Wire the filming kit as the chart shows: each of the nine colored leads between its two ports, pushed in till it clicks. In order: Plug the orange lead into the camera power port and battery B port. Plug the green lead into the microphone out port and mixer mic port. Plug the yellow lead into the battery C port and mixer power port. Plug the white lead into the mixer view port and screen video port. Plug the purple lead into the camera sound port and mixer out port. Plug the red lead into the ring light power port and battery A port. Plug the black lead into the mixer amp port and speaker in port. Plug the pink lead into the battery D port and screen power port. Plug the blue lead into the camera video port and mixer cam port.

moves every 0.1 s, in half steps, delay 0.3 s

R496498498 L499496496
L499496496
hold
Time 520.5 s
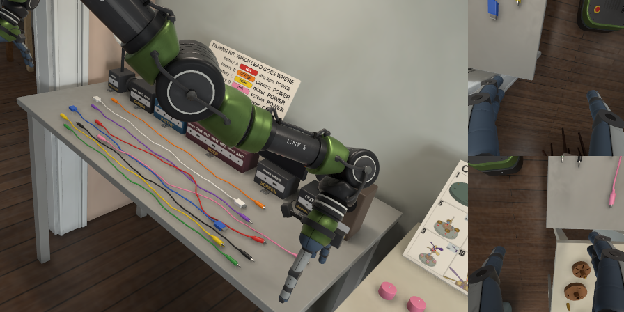C530 R560648406500600500557500582126t500425646i512574647m488574647e492559407 L335648598500600500443500418126t500575645i512426647m488426647e339548538

R499498499
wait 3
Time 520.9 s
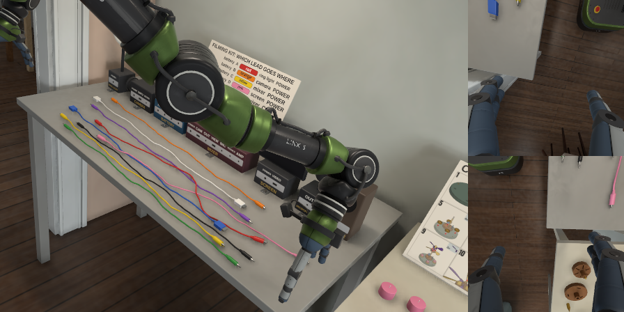C530 R560648406500600500557500582126t500425646i512574647m488574647e491559407 L335648598500600500443500418126t500575645i512426647m488426647e339547538

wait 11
R496498501t500501500i500499500m500499500 L500498494t500499500i500501500m500501500
R490504510501500499500t500509500i500491500m500491500 L506502495501500499500t500491500i500509500m500509500e505516487
R482512525502500496500t500512500i500488500m500488500 L514508492504500499500t500488500i500512500m500512500e508534476
R466526551503500494500t500511500i500489500m500489500 L534518487509500497500t500489500i500511500m500511500e514556457
R449536575505500490500t500510499i500490499m500490499 L550528481513500499500t500489500i500511500m500511500
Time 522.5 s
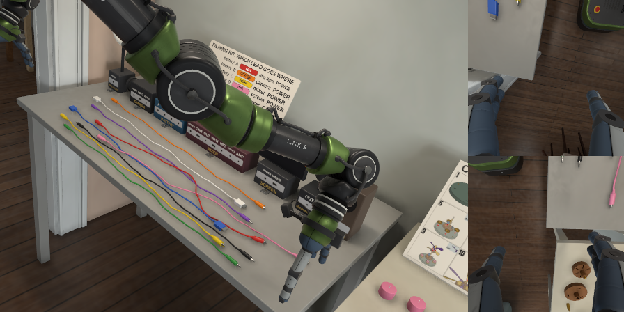C530 R560648406500600500557500582126t500426646i512573647m488573647e491559408 L335648598500600500443500418126t500574646i512427647m488427647e339548538

R433544587506500489500t500511500i500489500m500489500 L560534474514500498500t500489500i500511500m500511500
R425544589506500489500t500511500i500489500m500489500 L563534468516500496500t500489500i500511500m500511500
R418540585507500490500t500512500i500488500m500488500 L562530461514500495500t500489500i500511500m500511500
R412536579507500490500t500511497i500489496m500489496 L561528454514500495500t500489497i500511496m500511496
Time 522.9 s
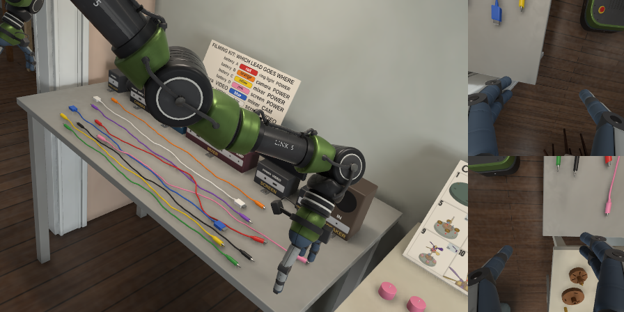C530 R553654417505600502557496582097t500442646i512556647m488556647e482567411 L342653595501600506443505418097t500558646i512444647m488444647e342558529

R407532573507500490500t500511493i500489492m500489492 L557526444513500493500t500489493i500511492m500511492
R403526569509498492500t500512486i500487485m500487485 L555524438513500493500t500488487i500513486m500513486
R399522561509498492500t500512486i500488487m500488487 L549522430512500495500t500488486i500512487m500512487
R396518556510498493500t500511491i500489492m500489492 L545520422510500493500t500489490i500511491m500511491
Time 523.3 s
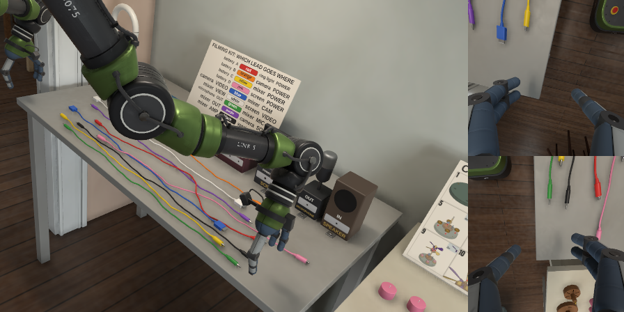C530 R539661431511599505557489581067t500457643i512541643m488541643e466577413 L353658589503599514443513419068t500544643i512458643m488458643e345570516

R394514547510500493500t500511496i500490497m500490497 L540516414510500493500t500489495i500510496m500510496
R392508543510500493500t500510499 L536514407507500493500t500490498i500510499m500510499
R390504534509500495500t500506499i500495499m500495499 L532510399507500493500t500495500i500505500m500505500
R387498528510500496500t500506500i500495500m500495500 L527506393507502493500t500495500i500505500m500505500
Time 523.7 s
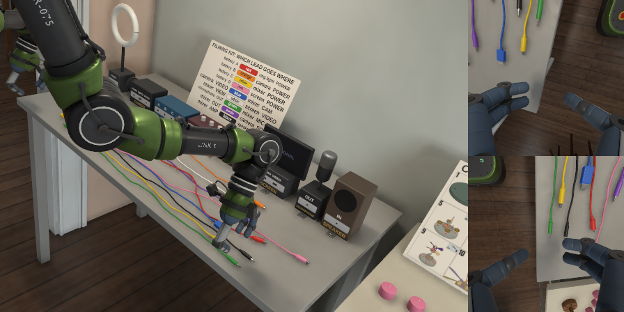C530 R522664442515598510556483581039t500471630i512527631m488527631e450584411 L362662577506598520443520420040t500529630i512472631m488472631e345580499

R387494520509498497500t500505498i500496499m500496499 L518502387504502493500t500498500i500501500m500501500
R388490514509498497500t500503500i500497500m500497500 L511498383504502493500t500492496i500506498m500506498
R388484509509498497500t500505498i500497499m500497499 L507492379503502494500t500498499i500502500m500502500
R388480503510498499500t500509495i500493497m500493497 L502488376503502494500t500493497i500505498m500505498
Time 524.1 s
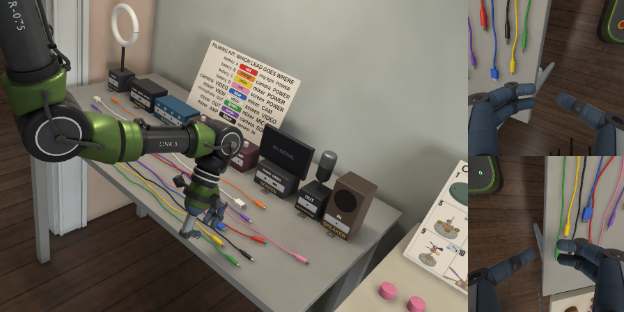C530 R504664447518597515555477580024t500479629i512521630m488521630e434588404 L367663559510596524444526421026t500522629i512479630m488479630e341586480

R388474495510498499500t500499501i500500501m500500501 L496480372502502493500t500500501i500501500m500501500
R391472489508498500500t500496502 L491474372502502493500t500502502i500499501m500499501
R400470486508498500500i500503502m500503502 L486470382
R413470485 L484470395500502494500
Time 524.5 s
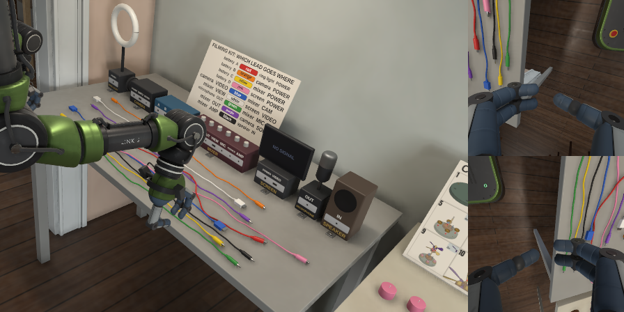C530 R485661448520596520554472580013t500486626i512516629m488516629e420589394 L367661539513596526444529422016t500517627i512483629m488483629e334589461

R435474486506500500500 L486474420
R457482489504500502500 L489482447
R478490494 L494490473
L498496489
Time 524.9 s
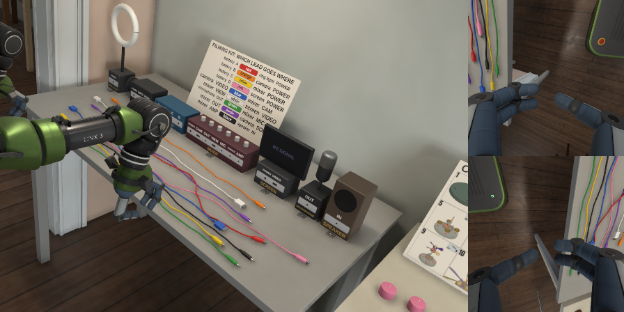C530 R471657447520595523553470579021t500480629i512519631m488519631e412587383 L366657522516595527444531423022t500520629i512481630m488481630e325587444

R497498500
hold
hold
hold
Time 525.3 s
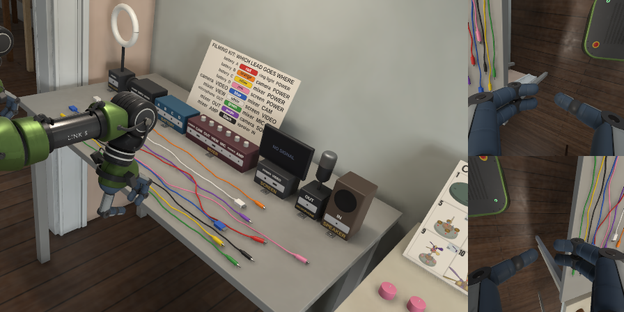C530 R467655446519595525553469579022t500480629i512519631m488519631e410586381 L365655517517595526444531423022t500520629i512481630m488481630e323586441

hold
hold
hold
hold
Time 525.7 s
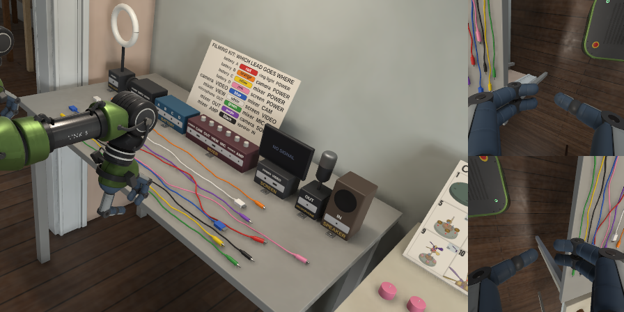C530 R467655446519595525553469579022t500480629i512519631m488519631e410586381 L365655517517595526444531423022t500520629i512481630m488481630e323586441

B502501500
B508503499
B517505497
R500500503 B526508495
B534511493
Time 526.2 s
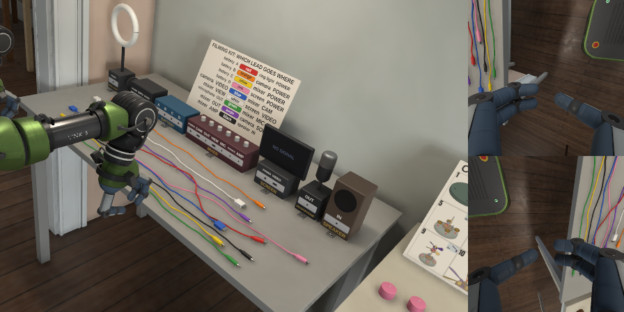C530 R467655446519595525553469578022t500480629i512519631m488519631e410586382 L365655518517595526444531423022t500520629i512481630m488481630e323586443

B542513492
B549515491
B554517490
L500500500 B558519489
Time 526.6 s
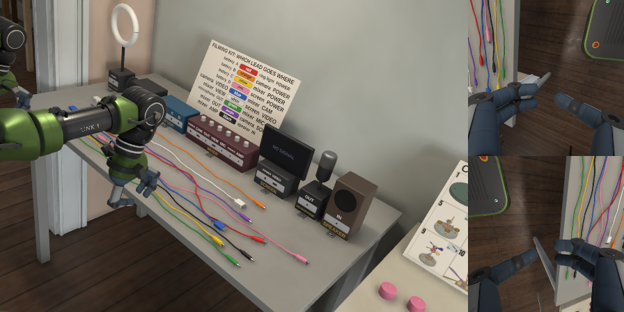C530 R472655458520595525555469577022t500480629i512519631m488519631e414586395 L371655532518595526443531424022t500520629i512481630m488481630e328586457

B562519489
B564520489
B564520489
B563520488
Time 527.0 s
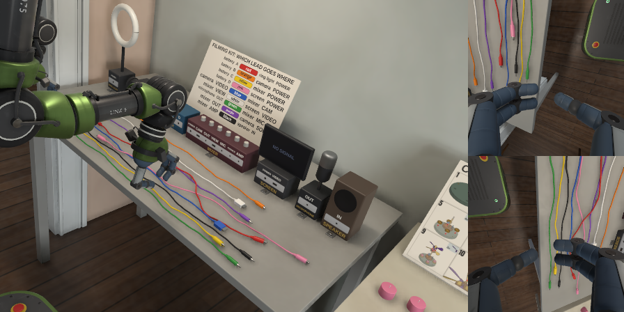C530 R481655479520595524557469576022t500480629i512519631m488519631e421586418 L383655556518595526440531426022t500520629i512481630m488481630e337586483

B561519488
B557518489
B553516491
B547515492
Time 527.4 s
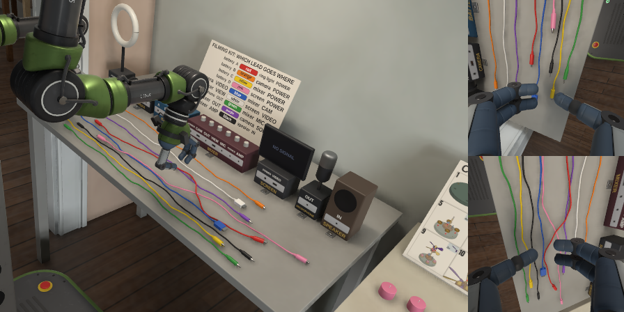C530 R492655503521595523560469574022t500480629i512519631m488519631e430586443 L397655583519595525438531428022t500520629i512481630m488481630e348586511

B540513493
B532510494
B524507495
B515505497
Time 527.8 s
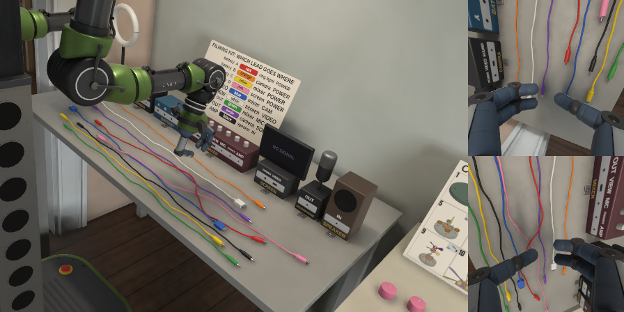C530 R502655521522595522562469572022t500480629i512519631m488519631e437586461 L409655604520595524436531430022t500520629i512481630m488481630e357586531

hold
hold
hold
B501500500
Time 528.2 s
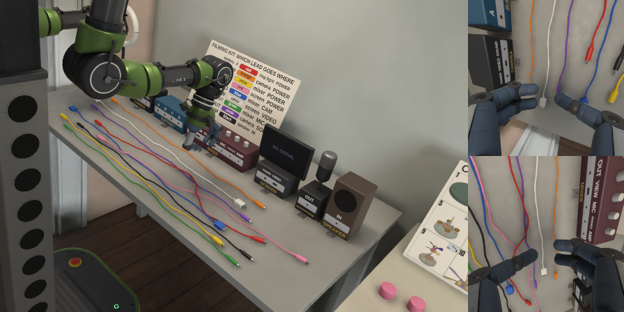C530 R505655526522595522562469572022t500480629i512519631m488519631e440586467 L412655609520595524435531430022t500520629i512481630m488481631e361586538

hold
hold
hold
hold
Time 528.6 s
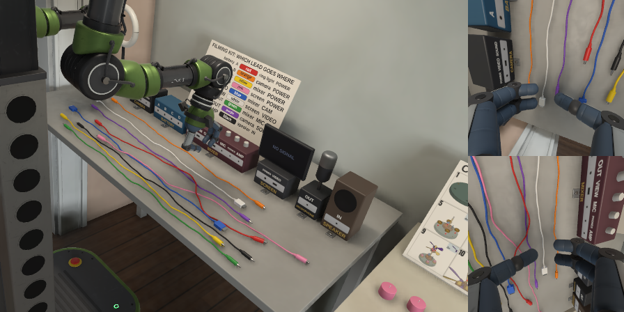C530 R504655525522595522562469572022t500480629i512519631m488519631e440586468 L411655608520595524435531430022t500520629i512481630m488481630e361586539

R509502489499500502500t500501500i500499500m500499500 L497500500500510503500t500508500i500492500m500492500
R525506479497500503500t500505498i500496498m500496498 L497500503499522504500t500510500i500489500m500489500
R556514461493500505500t500502499i500498499m500498499 L498504512499534507500t500509500
R582522446492500506500t500505497i500496498m500496498 L500508518499540510500
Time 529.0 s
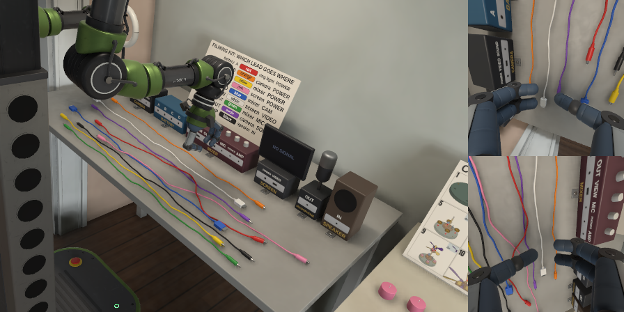C530 R505655525522595522562469572021t500480629i512519631m488519631e440586468 L412655609520595524435531431025t500522629i512480631m488480631e361586539

R601528436489500509500t500501500i500499500m500499500 L501512524499544510500
R608532431488500511500t500503499i500497499m500497499 L501512524499546510500
R609530427485502511500t500498502i500501501m500501501 L501510524499546510500
R609530427484502513500 L499510523498546512500
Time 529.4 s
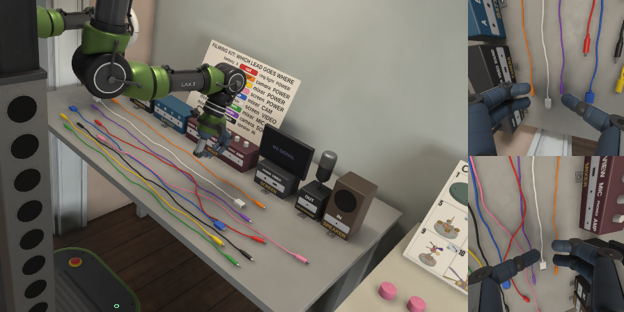C530 R516658518518597519563474573013t500485627i512515629m488515629e445588476 L412656611520596519420527447043t500530629i512471631m488471631e363587542

R607530426483502514500 L499510523501546511500
R608530429484502516500i500501501m500501501 L499510523501546511500
R600528435484502513500 L499512520501546511500
R587524443485502511500 L499510523499546510500
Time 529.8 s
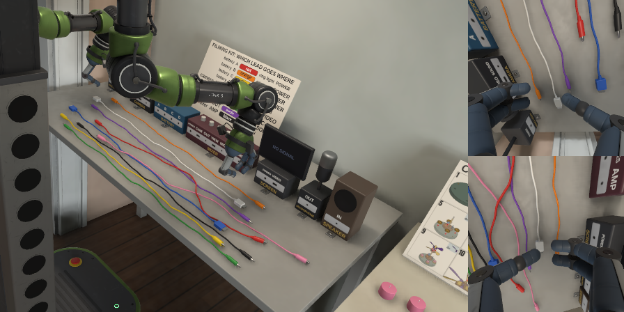C530 R535664506510599511566485574016t500483629i512516630m488516630e461589484 L412658616519597513407522470043t500531629i512470631m488470631e366588546

R563520456487500510500 L499512523499546510500
R543516471491500508500 L499510523499546510500
R523512482493500505500 L499512523499546510500
R511506491 L499510523499546510500
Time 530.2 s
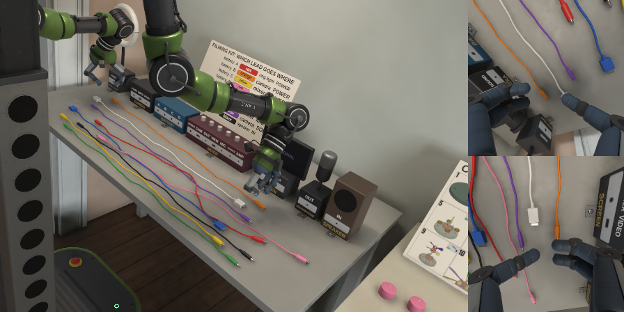C530 R550669496502600503567496574016t500483629i512516631m488516631e481585488 L412660619515599508401516497043t500531629i512470631m488470631e368588549

R504502495 L496512523499544510500
R501500498 L499512523501544511500
L499512523501546511500
R498500499 L499512523499546510500
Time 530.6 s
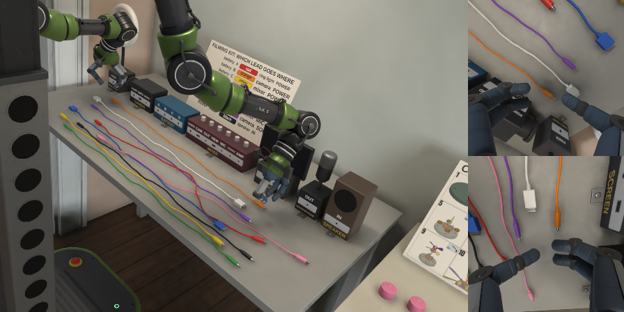C530 R553671493500600500567500574016t500483629i512516631m488516631e487583489 L412662623511599503403510523043t500531629i512470631m488470631e370588551

L499512520499546510500
L499510517499544510500
L500508513501542508500
L499506507501536508500
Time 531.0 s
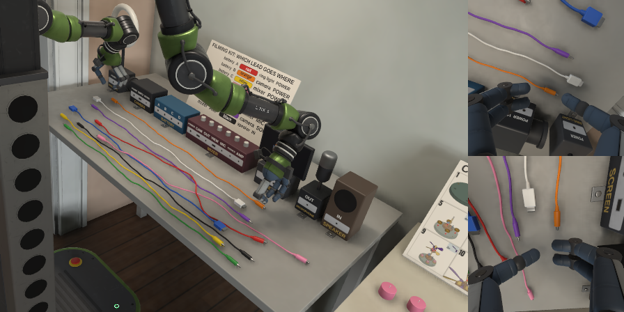C530 R554671493500600500567500574016t500483629i512516631m488516631e487583489 L412665627504600500414504551043t500531629i512470631m488470631e371589553

L499504507500524506500
L499504504
L499504504
hold
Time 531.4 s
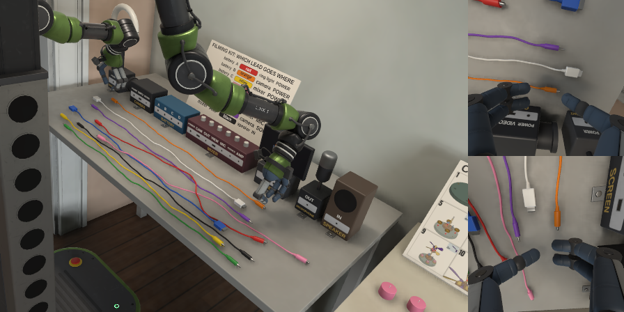C530 R554671493500600500567500574016t500483629i512516631m488516631e487583489 L412666629500600500425500567043t500531629i512470631m488470631e372589553

hold
hold
hold
hold
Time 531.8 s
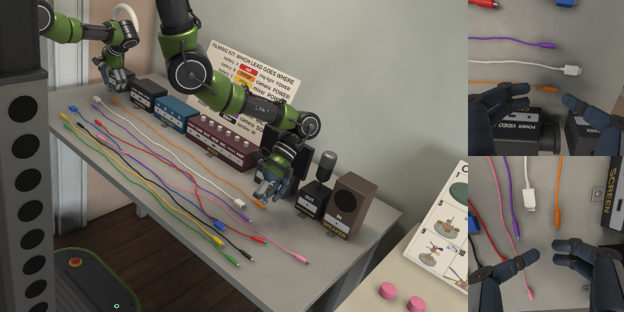C530 R554671493500600500567500574016t500483629i512516631m488516631e487583489 L412667629499600500426500567043t500531629i512470631m488470631e372589554

L496498499
R496496499
L496498499
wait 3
B503503500
B511509500
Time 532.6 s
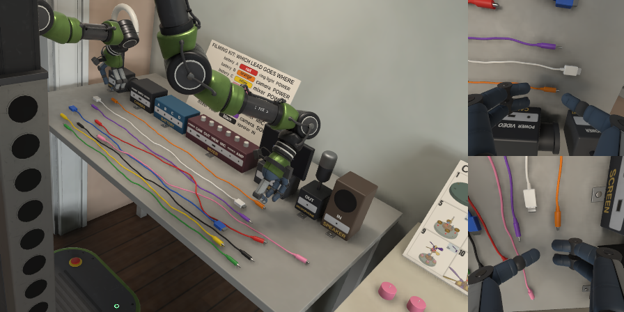C530 R553671493500600500567500574016t500483629i512516631m488516631e486584489 L412666629499600500426500567043t500531629i512470631m488470631e372589553

B518514500
R499498507 B518514500
L499504507498500499500 B511508500
L498500499
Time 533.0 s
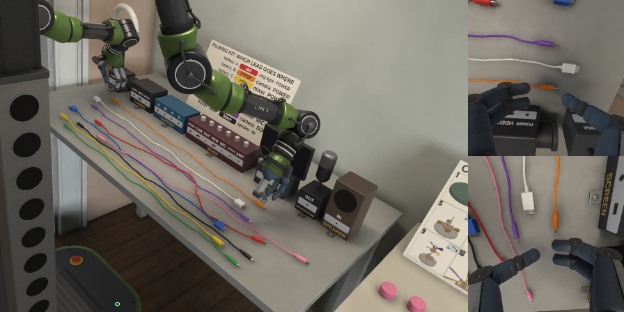C530 R553671497500600501567500574016t500483629i512516631m488516631e487583494 L412666633499600500426499567043t500531629i512470631m488470631e372589559

hold
hold
hold
hold
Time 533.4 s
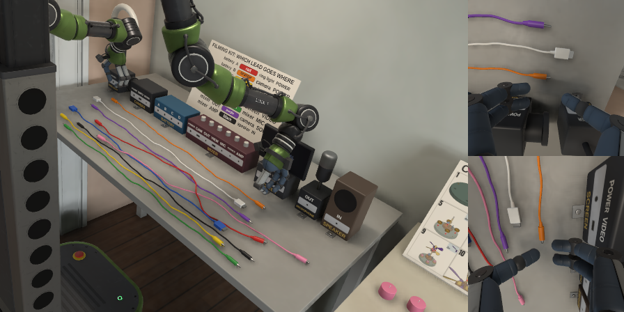C530 R554670502500600500567500574016t500483629i512516631m488516631e487584498 L412667638500600499426500567043t500531629i512470631m488470631e372589562

hold
hold
hold
hold
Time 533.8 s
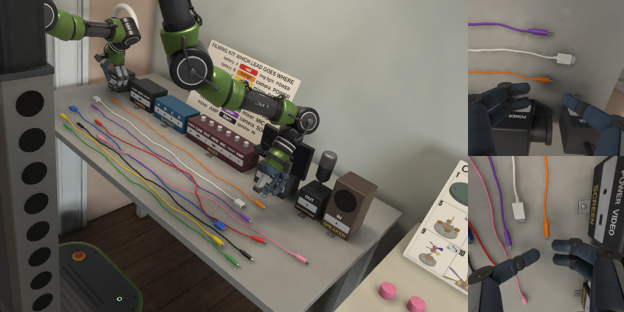C530 R554671501500600500567500574016t500483629i512516631m488516631e487583497 L412666637500600500426500567043t500531629i512470631m488470631e372589562

hold
hold
hold
R499508502 L500510503
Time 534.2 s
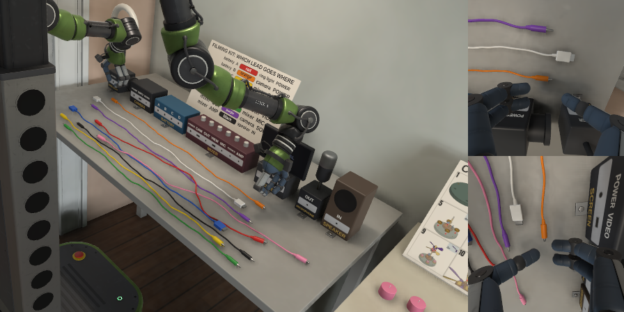C530 R554671502500600500567500574016t500483629i512516631m488516631e487584497 L412666638500600500426500567043t500531629i512470631m488470631e372589562

R499516502 L500518503
R500516500 L502518501
R498512499 L500512500
R498506499
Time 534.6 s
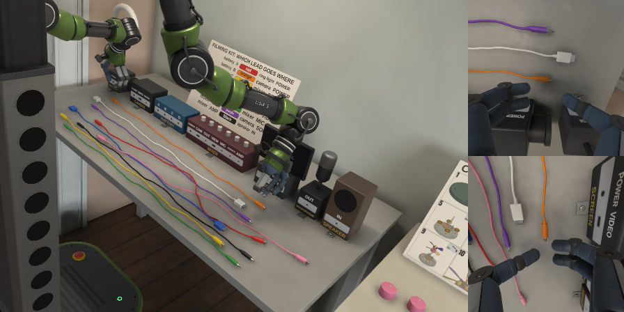C530 R554672502500600500567500574016t500483629i512516631m488516631e488583498 L413668638500600500426500567043t500531629i512470631m488470631e373589562

L498504499
hold
hold
hold
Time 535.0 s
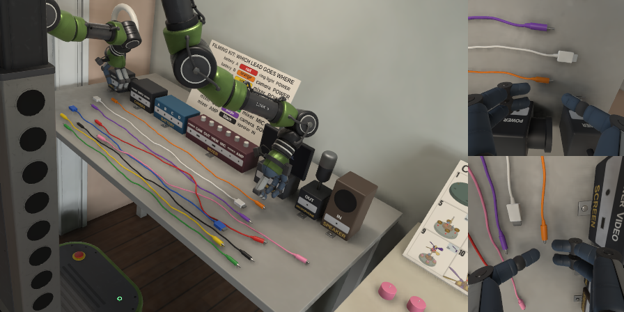C530 R554674502500600500567500574016t500483629i512516631m488516631e489583498 L413669638500600500426500567043t500531629i512470631m488470631e373589563

R498500499
hold
L497502500
L498510499
L498526499500502500500
L500546497
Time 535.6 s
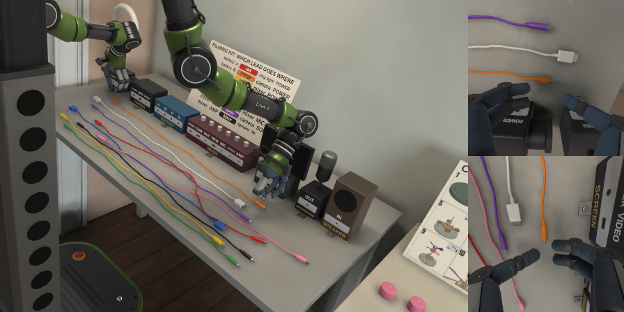C530 R554674502500600500567500574016t500483629i512516631m488516631e489583498 L413670638500600500426500567043t500531629i512470631m488470631e373589563

L500560497500504500500
L500562497
L500550497501504498500
L498536499
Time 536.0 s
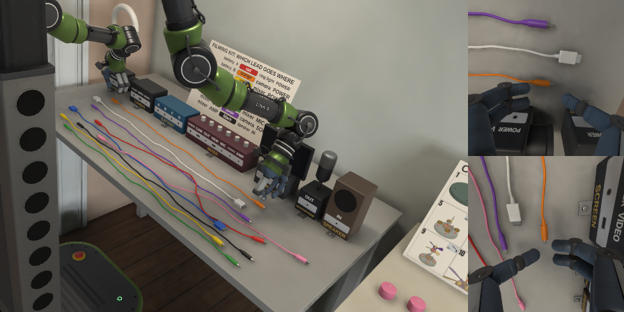C530 R554674502500600500567500574016t500483629i512516631m488516631e489583498 L413678638500600500427500568043t500531629i512470631m488470631e374589564

L495522496
L491510492
L486502486
L478500476
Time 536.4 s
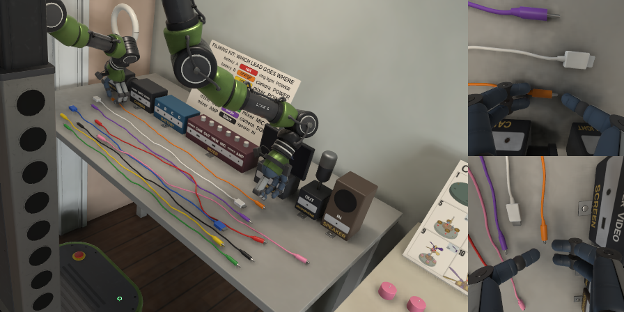C530 R554674502500600500567500574016t500483629i512516631m488516631e489583498 L413684638500600500428500569043t500530629i512470631m488470631e376589566

L477500475
L478500479
L485494487
L492480494
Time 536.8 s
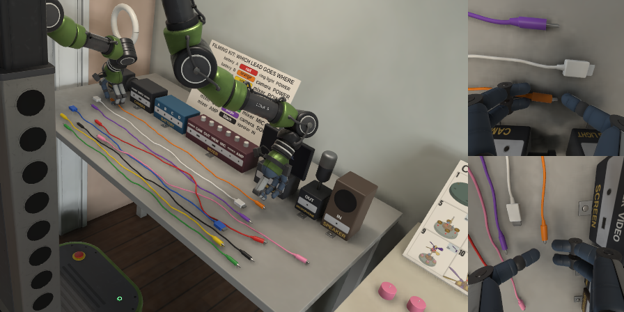C530 R554674502500600500567500574016t500483629i512516631m488516631e489583498 L411684635500600500428500569043t500530629i512470631m488470631e374589563

L497474497500494500500t500492500i500508500m500508500
L500478500500484500500t500488500i500512500m500512500
L498486499498472499500t500489500i500512500m500512500
L501488498500462497500t500495498i500504499m500504499
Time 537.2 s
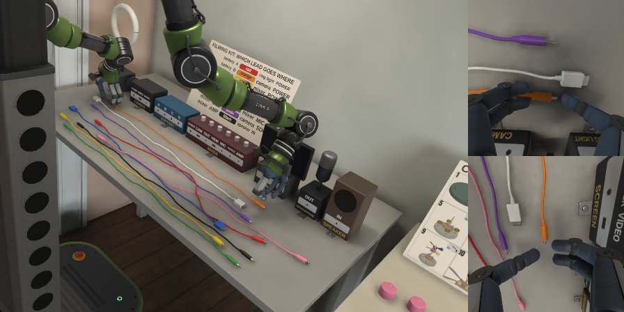C530 R554674502500600500567500574016t500483629i512516631m488516631e489583498 L409681633500600500427500568036t500527629i512474631m488474631e372589561

L500486497500456497500t500498500i500503500m500502500
L501484498500454497500t500496498i500503499m500503499
L500484497500454497500t500490495i500508497m500508497
L501484496500454497500t500499500i500501500m500501500
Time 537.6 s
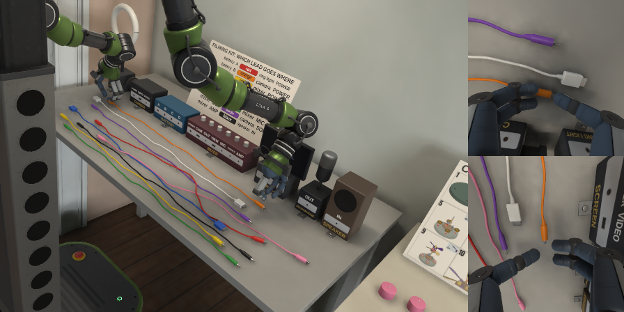C530 R554674502500600500567500574016t500483629i512516631m488516631e489583498 L409679633501600500414501551020t500519629i512482630m488481630e373589562

L501484496500454497500t500496499i500504499m500504499
L501484498500454497500t500505504i500497502m500497502
L501484498500454497500
L501484498500454497500
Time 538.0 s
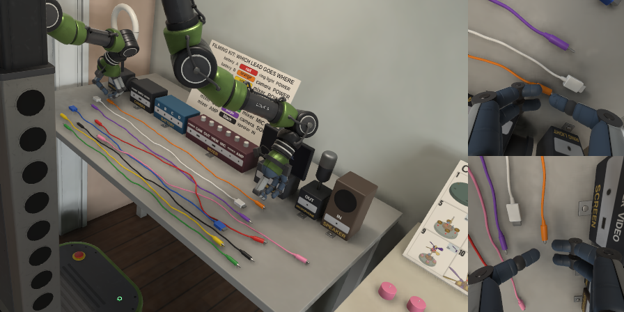C530 R554674502500600500567500574016t500483629i512516631m488516631e489583498 L410676632503600501403503526010t500514627i512486629m488486629e374589564

L500484497500454497500
L501484496500454497500
L500484497500454497500
L500484497500454497500
